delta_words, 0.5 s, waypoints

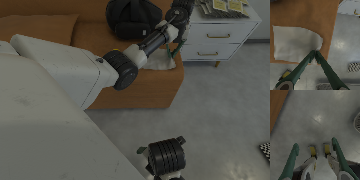R 71 634 33, -2 100 -1, 72 0 -69, 124. L 194 554 544, 5 100 0, 100 -5 -5, 2. Camera 1053, 0 86 51, 100 0 0

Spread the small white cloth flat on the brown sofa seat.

R right 0 tipaway 0 L left 82 up 32 away 5 tipnear 1 ccw 1 tipright 16 open 1
